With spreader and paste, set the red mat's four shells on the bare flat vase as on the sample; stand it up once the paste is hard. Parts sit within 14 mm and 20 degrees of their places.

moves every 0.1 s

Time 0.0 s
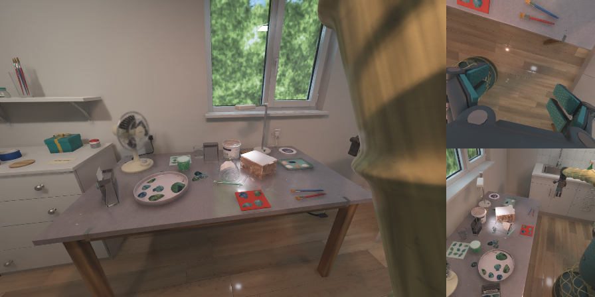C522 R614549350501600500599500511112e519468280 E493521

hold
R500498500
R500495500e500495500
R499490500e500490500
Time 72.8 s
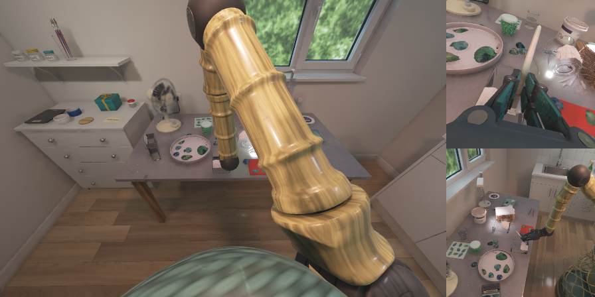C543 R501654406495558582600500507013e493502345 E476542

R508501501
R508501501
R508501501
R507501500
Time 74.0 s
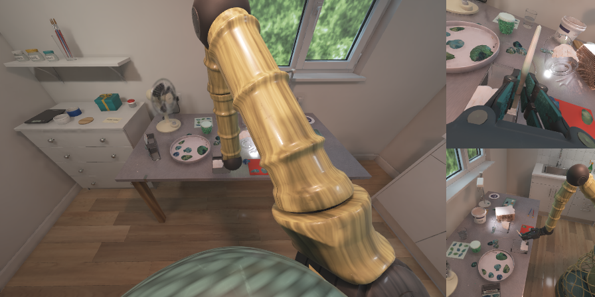C543 R503654407495558582600499507013e495502346 E476542

R493501499
R493500499
R493500499
R493501500
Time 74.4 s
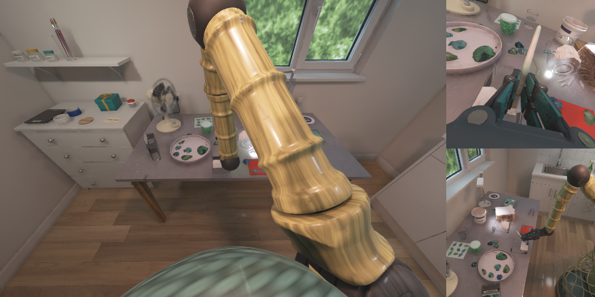C543 R501654406495558582600499507013e493502345 E476542

R493501499
R493500499
R494500500
R494501500
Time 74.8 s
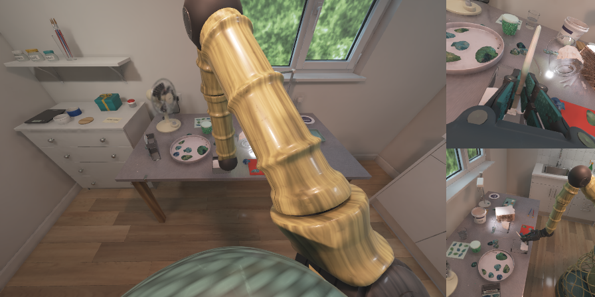C543 R498654406495558582600499507013e491502344 E476542

R493500500
R493500500
R494501500
R496501499
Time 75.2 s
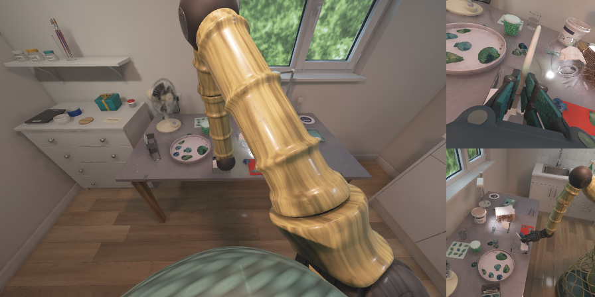C543 R496654406495558582600499507013e489502344 E476542

hold
hold
R500491501
R500481504
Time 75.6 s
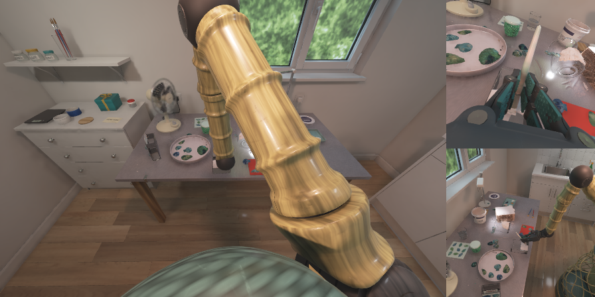C543 R496651406495557582600500507013e490501342 E476542

R505472514
R510467525501502500500
R514462536
R516458543501503500500
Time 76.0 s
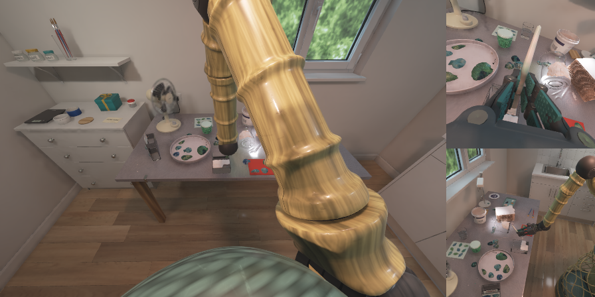C543 R501637418496557582600500505013e497491337 E476542

R520461549501503500500
R524468554501503500500
R528481558501503500500
R531491561501503500500
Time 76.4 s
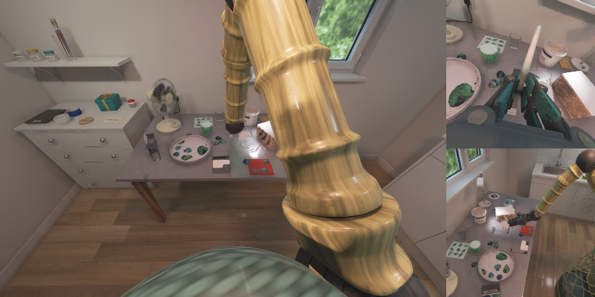C543 R512625442500556583600500500013e508486338 E476542

R533497563501503500500
R533499563501503500500
R533501562501503500500
R534502562502502500500
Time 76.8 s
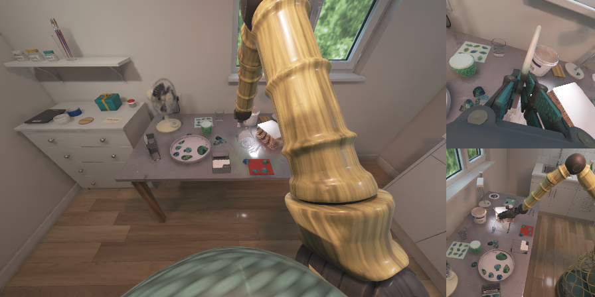C543 R525625466503556583600500496013e519495350 E476542

R533502561502502500500
R534501562501503500500
R533501562501503500500
R532501562502503500500
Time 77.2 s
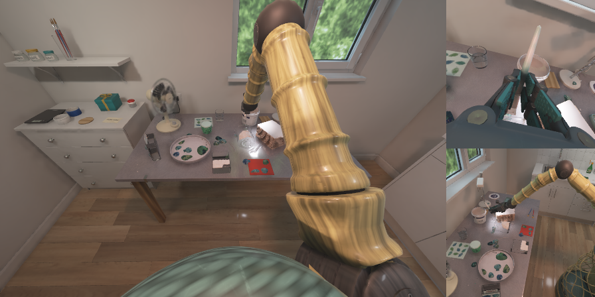C543 R541625496507555584600500492013e530508361 E476542

R533501562502503500500
R532502561
R526503557501502500500
R521503553
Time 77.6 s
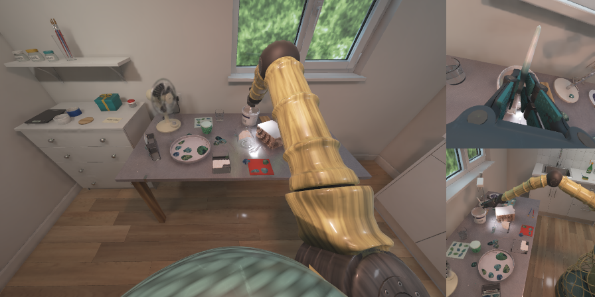C543 R553626519509554583599500489013e538528372 E476542

R512505548502501500500
R507506542
R504506532
R501504521
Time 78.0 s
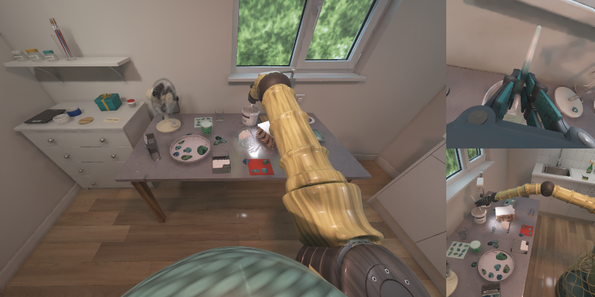C543 R558629538510554584599500488013e541550378 E476542

R499501510
hold
hold
hold
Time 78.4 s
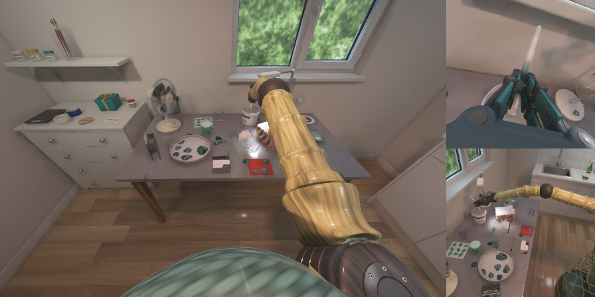C543 R558629540510553584599500488013e542555380 E476542

hold
hold
R500509499
R500519498
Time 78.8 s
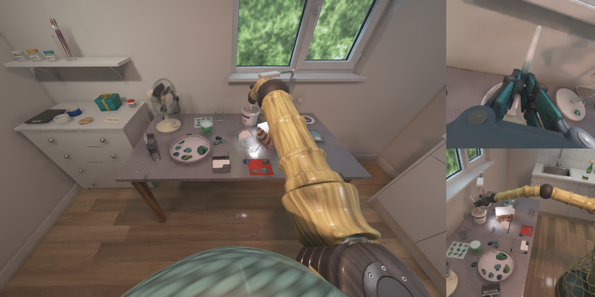C543 R558632540510553584599500488013e542556380 E476542

R500528498
R499528498
R499527497
R499521499
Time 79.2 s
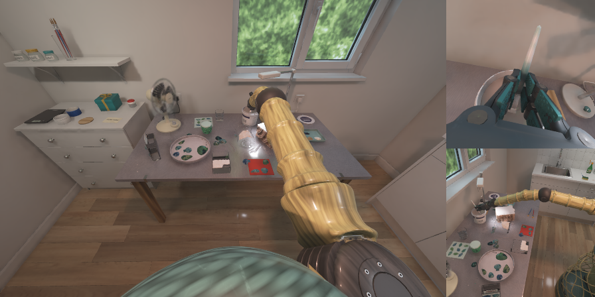C543 R557644539510553584599500488013e542564381 E476542

R499508502
R500494505
R500481503
R500475500
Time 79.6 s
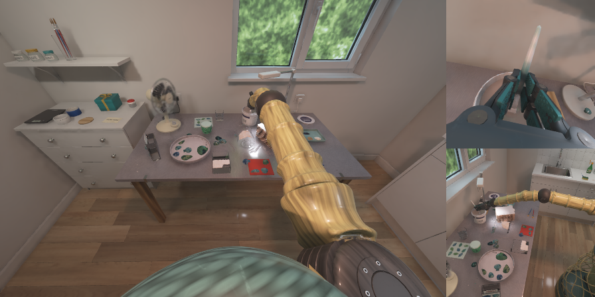C543 R558641541510553584599500488013e542566381 E476542

R499471499
R499472498
R498476491
R497481481
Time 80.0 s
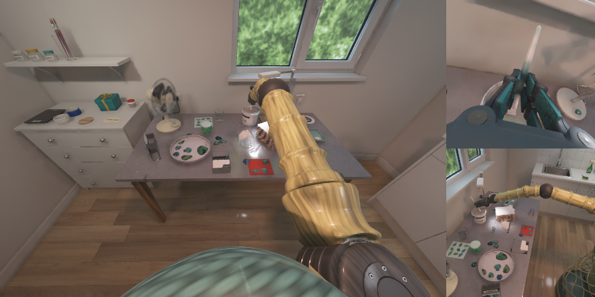C543 R557631538510553584599500488013e542555379 E476542

R495486468
R493491459
R491494455
R487496454
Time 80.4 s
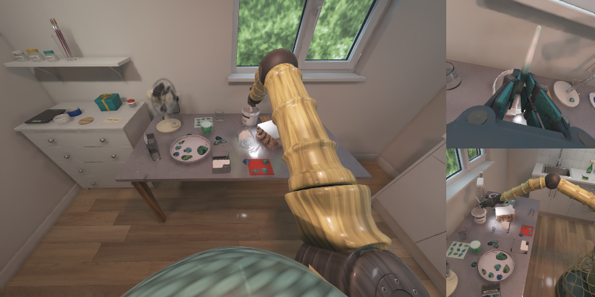C543 R555627524510552585599500488013e539533374 E476542

R480498449498499500500
R472498445498498500500
R469498441498497500500
R467498440499497500500
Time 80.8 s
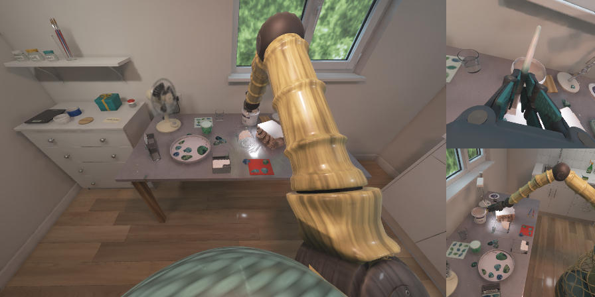C543 R543626497507553584600500492013e533513365 E476542

R467499441499497500500
R467499441498497500500
R466498441498497500500
R466498440499497500500
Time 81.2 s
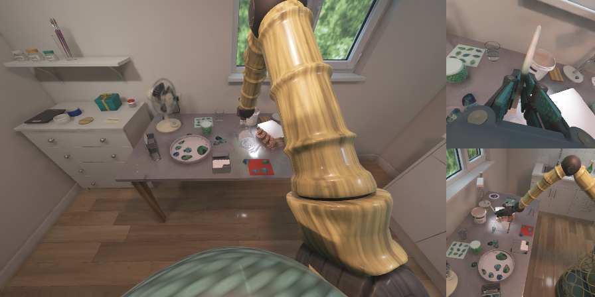C543 R528625472503554584600500496013e524499354 E476542

R467499440499498500500
R467500441498498500500
R467502441498497500500
R469504442499497500500
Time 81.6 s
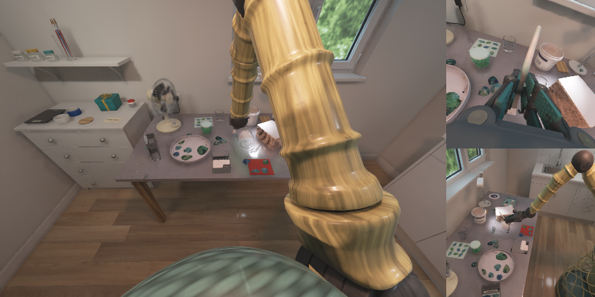C543 R514625446500555583600500500013e514489343 E476542

R471510445499497500500
R474516449499497500500
R476522453499498500500
R480527457499498500500
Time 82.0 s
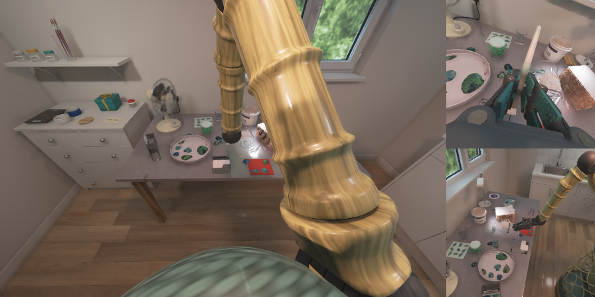C543 R504632425497556583600500503013e503487336 E476542

R481531459499498500500
R483532461499498500500
R486529465499498500500
R488525473
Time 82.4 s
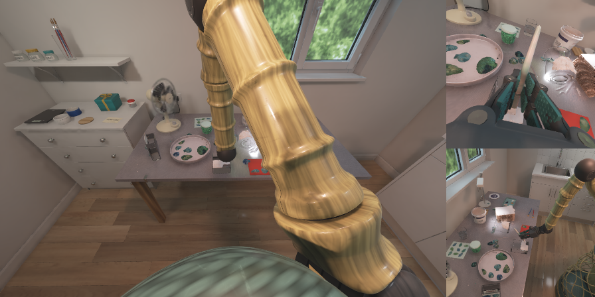C543 R497645409495557582600500506013e494494338 E476542

R493522484
R497521493
R500515499
R501509500
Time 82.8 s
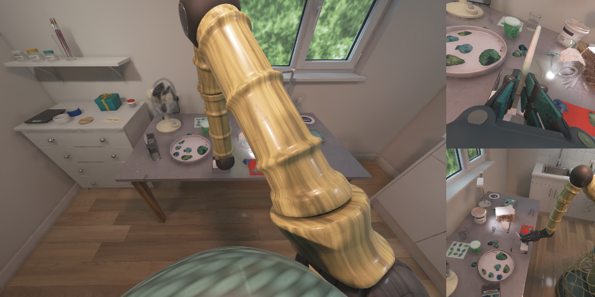C543 R496652406495557582600500506013e490501342 E476542

R500503500
hold
hold
hold
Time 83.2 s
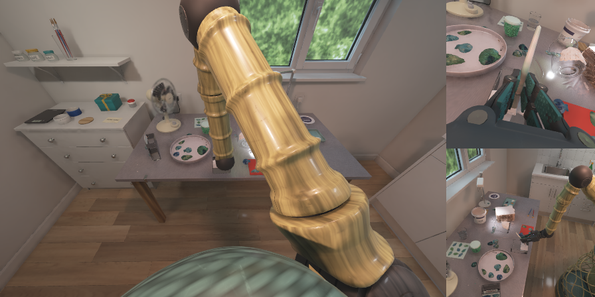C543 R496653406495557582600500506013e490502343 E476542

hold
hold
R500500500
R503501500
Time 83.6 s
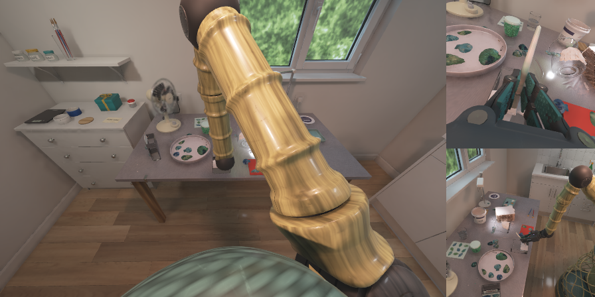C543 R496653406495557582600500506013e490502343 E476542

R505501500
R506501500
R506501500
R506501500
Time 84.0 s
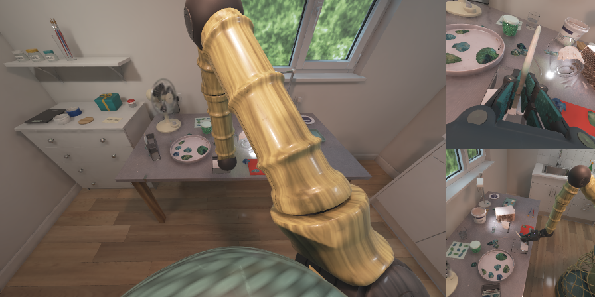C543 R498654407495557582600500506013e492502345 E476542

R506501500
R506501500
R506501500
R507501500
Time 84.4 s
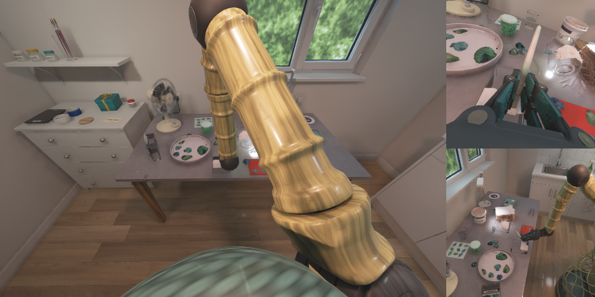C543 R501654407495557582600501506013e494502346 E476542

R507501500
R507501500
R507501500
R507501501
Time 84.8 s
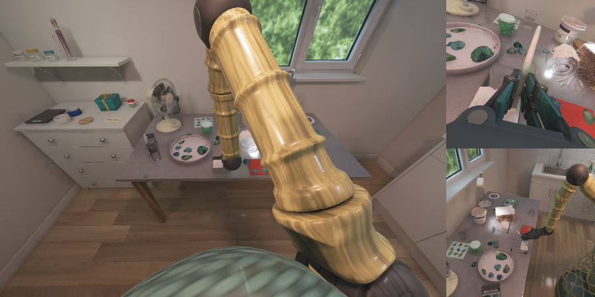C543 R503654407495557582600501506013e496502347 E476542

R506500501
R504500500
hold
hold
